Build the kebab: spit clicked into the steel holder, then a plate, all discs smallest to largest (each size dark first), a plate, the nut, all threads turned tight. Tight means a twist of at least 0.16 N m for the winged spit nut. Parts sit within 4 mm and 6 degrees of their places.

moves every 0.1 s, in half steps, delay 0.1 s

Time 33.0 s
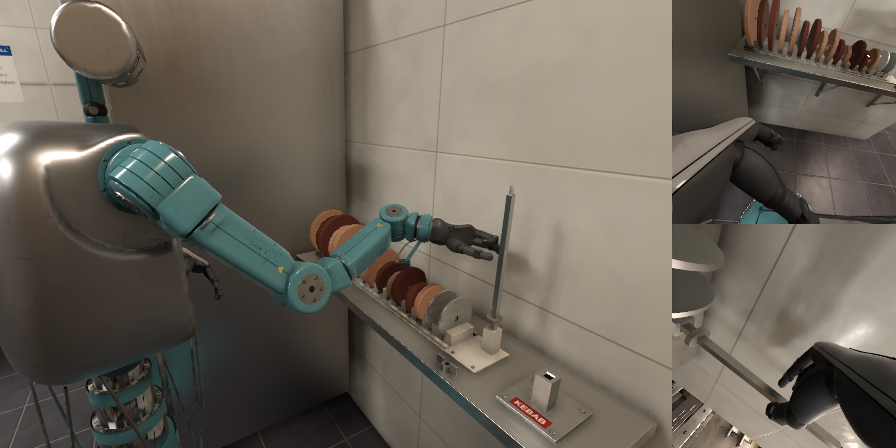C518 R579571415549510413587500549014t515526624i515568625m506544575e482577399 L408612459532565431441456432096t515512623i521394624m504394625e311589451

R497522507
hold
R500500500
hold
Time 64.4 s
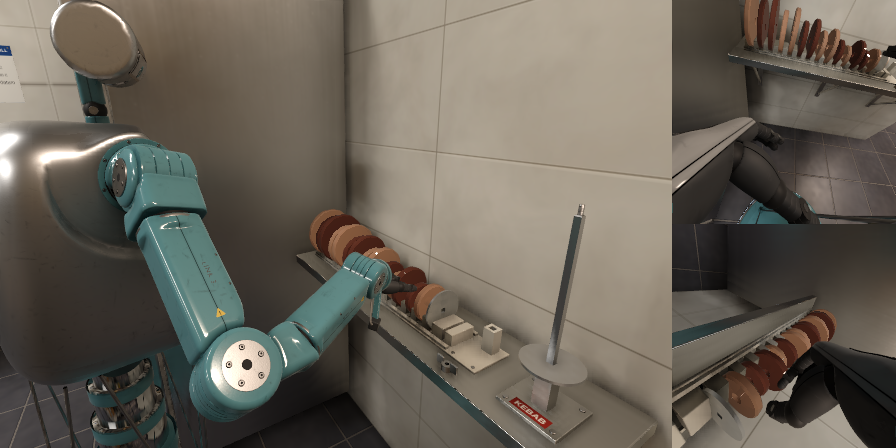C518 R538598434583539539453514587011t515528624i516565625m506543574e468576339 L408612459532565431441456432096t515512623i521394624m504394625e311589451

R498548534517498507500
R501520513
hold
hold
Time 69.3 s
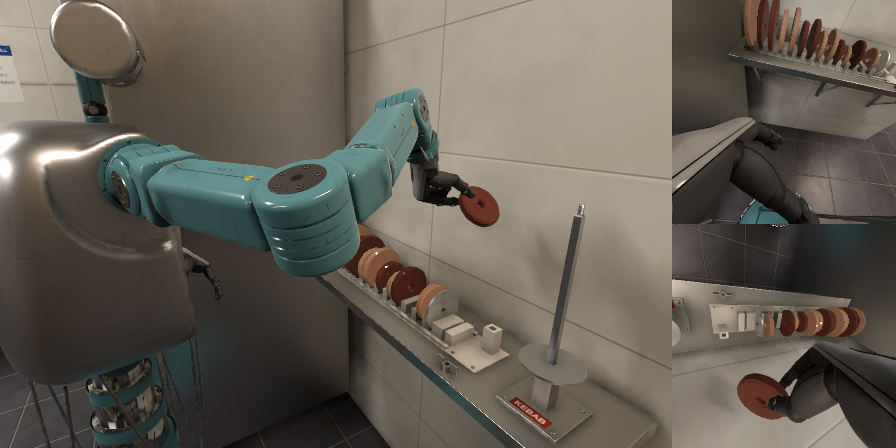C518 R561537411592538514463569562003t515534625i516560626m507545564e493520333 L408612459532565431441456432096t515512623i521394624m504394625e311589451

R529418443464502487500
R530424441464502487500
R530432441464502487500
R531454439464502487500
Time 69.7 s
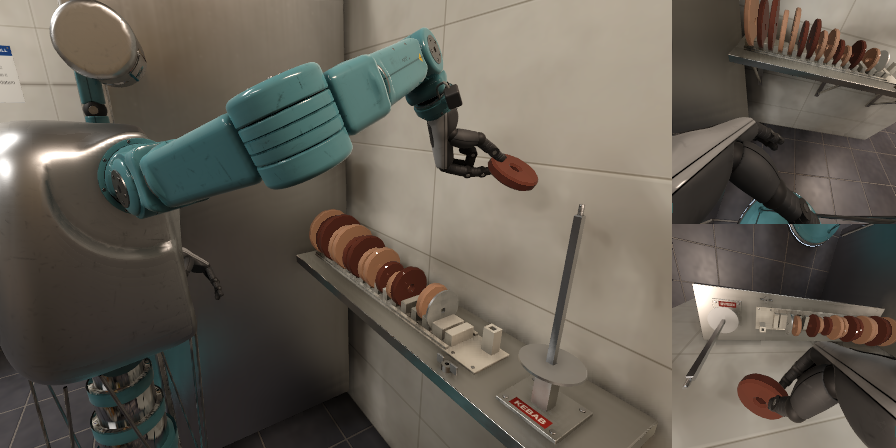C518 R568519398595531503470586542003t515534625i516560626m507545564e490500334 L408612459532565431441456432096t515512623i521394624m504394625e311589451

R531484437464502487500
R531514437466502488500
R531536439470504489500
R528550445472502490500
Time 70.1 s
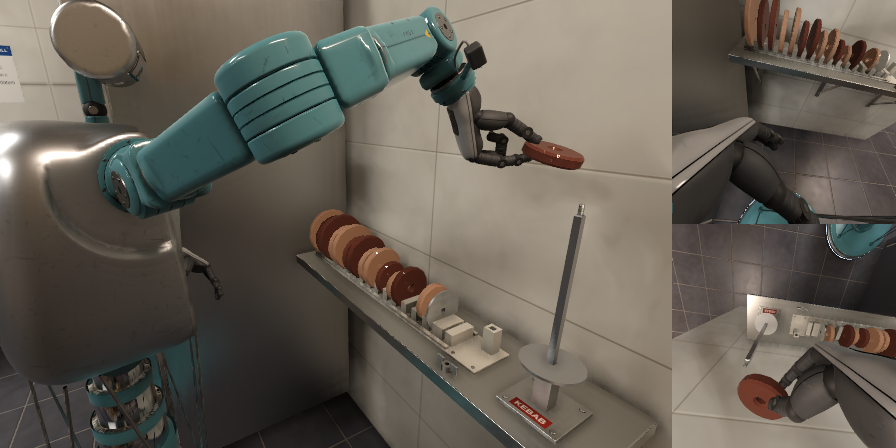C518 R575514384597522496479596519003t515534625i516560626m507545564e489497334 L408612459532565431441456432096t515512623i521394624m504394625e311589451

R527554448472502488500
R519544460480502491500
R510522482
R502504496
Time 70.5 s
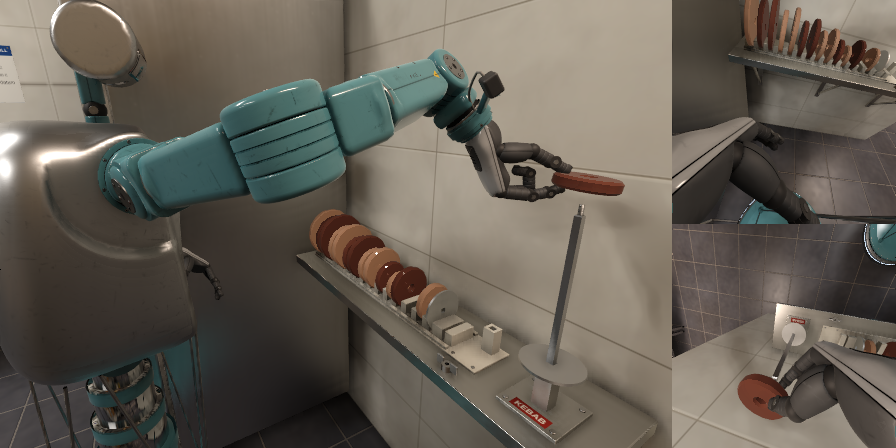C518 R580524373599514491486599501003t515534625i516560626m507545564e489506331 L408612459532565431441456432096t515512623i521394624m504394625e311589451

hold
hold
R503514512498500499500
R508530523
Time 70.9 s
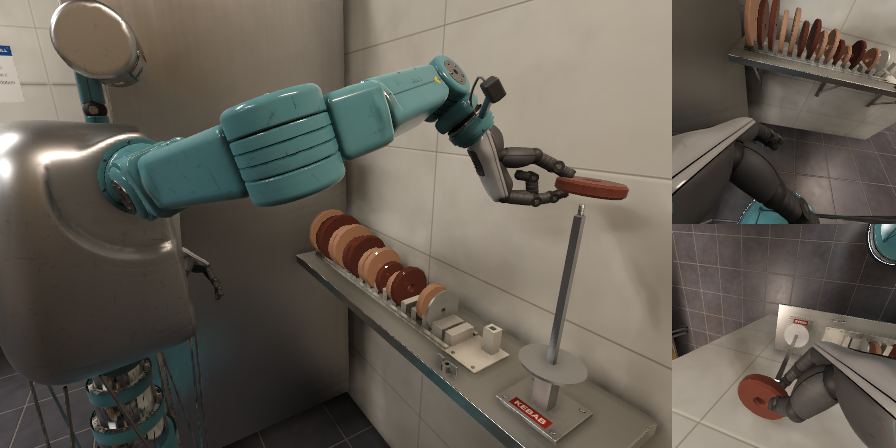C518 R580525373599514491486599500003t515534625i516560626m507545564e489506331 L408612459532565431441456432096t515512623i521394624m504394625e311589451

R507544520501500503500
R503546508505500504500
R500552500509500508500
R501560498513502510500
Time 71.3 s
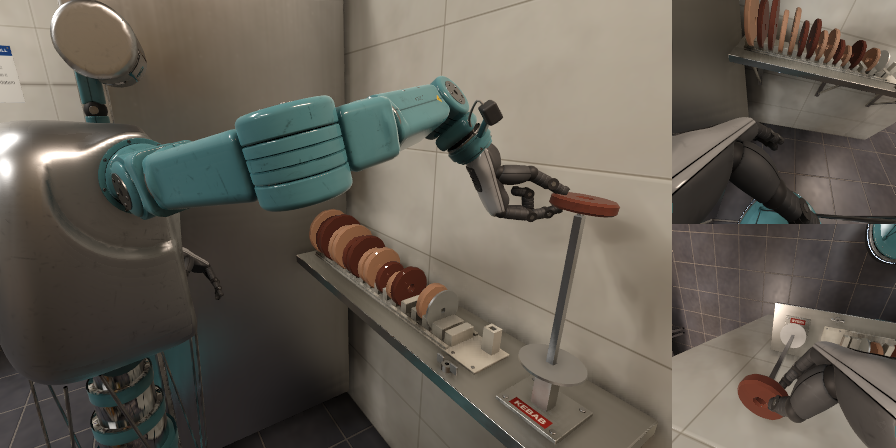C518 R582533376598515491485599501003t515534625i516560626m507545564e492509333 L408612459532565431441456432096t515512623i521394624m504394625e311589451

R500578500509502508500
R502594501
R503604499501500503500
R503604499503500503500
